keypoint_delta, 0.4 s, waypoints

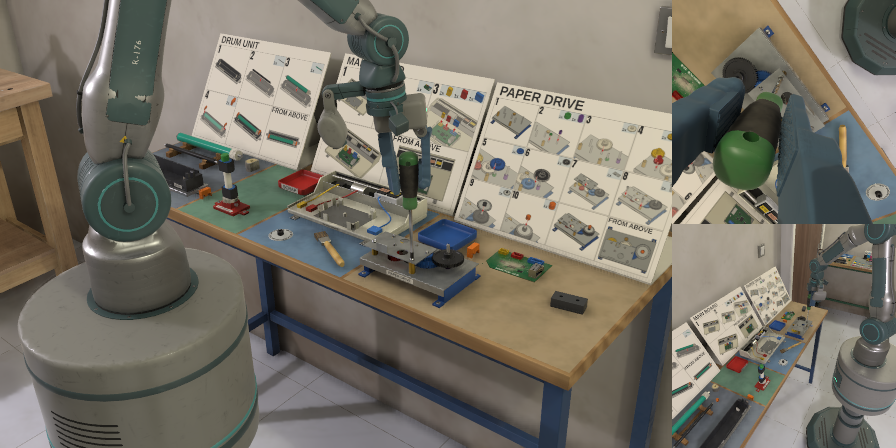R 78 526 1159, 12 99 -1, -98 12 13, 31. Base. Camera 741, -3 46 89, 100 6 0

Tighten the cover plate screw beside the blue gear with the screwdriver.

R504501525460503459518498509 B500500500
